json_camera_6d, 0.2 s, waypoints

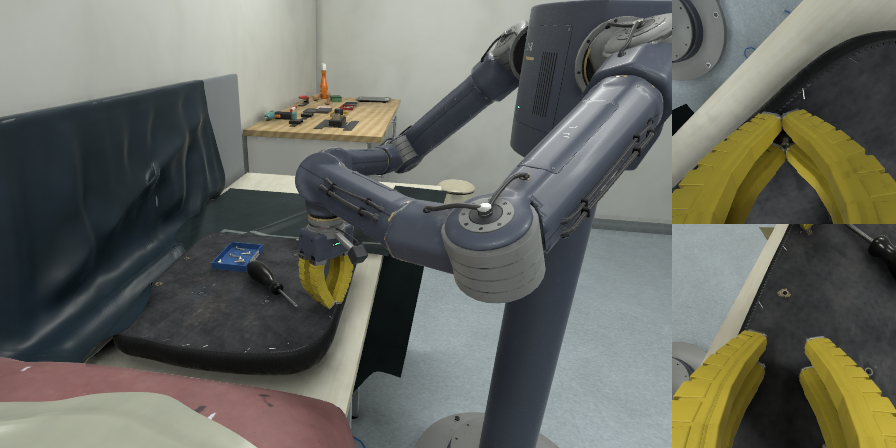R -8 57 1061, 1 89 -46, -100 -2 -5, 31. L -16 148 868, 2 93 36, -74 25 -62, 0. Camera 563, 1 -92 -39
{"right": {"position": [-0.008, 0.057, 1.061], "rotation": [0.053, -0.458, -0.887, -0.999, -0.016, -0.051], "gripper": 0.031}, "left": {"position": [-0.016, 0.148, 0.868], "rotation": [0.673, 0.257, -0.694, -0.740, 0.253, -0.624], "gripper": 0.000}}

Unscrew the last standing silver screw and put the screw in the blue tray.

{"right": {"position": [-0.007, 0.063, 1.063], "rotation": [0.044, -0.456, -0.889, -0.999, -0.008, -0.045], "gripper": 0.030}, "left": {"position": [-0.013, 0.152, 0.871], "rotation": [0.785, 0.199, -0.586, -0.619, 0.298, -0.727], "gripper": 0.015}}
